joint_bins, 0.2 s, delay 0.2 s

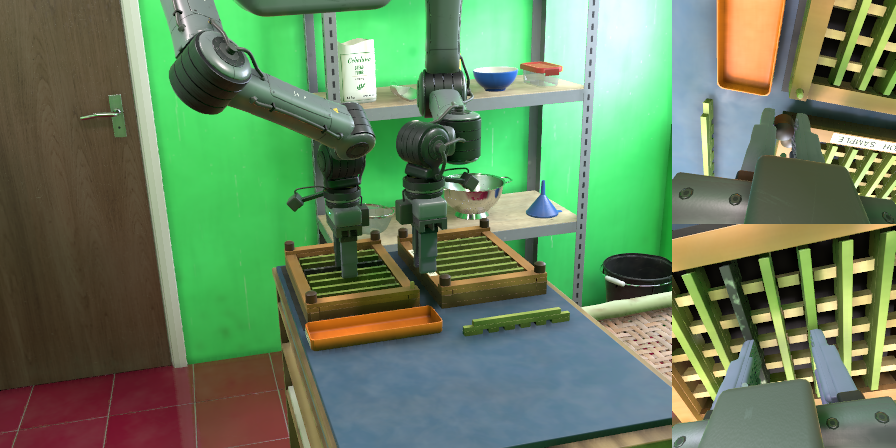R joints 53 -1 -127 97 -59 -41 100, 138 6 61, 0 0 -100, 100 -1 0, 50. L joints -16 3 -13 107 -54 -91 -22, 282 115 107, 0 0 -100, -100 0 0, 19. Torso joints 693. Base. Camera 1414 -254 594, -93 18 -33, 21 98 -5

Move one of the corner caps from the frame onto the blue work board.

128 128 128 128 128 128 128 135 138 147 122 108 134 150 131 0 128 128 128 128
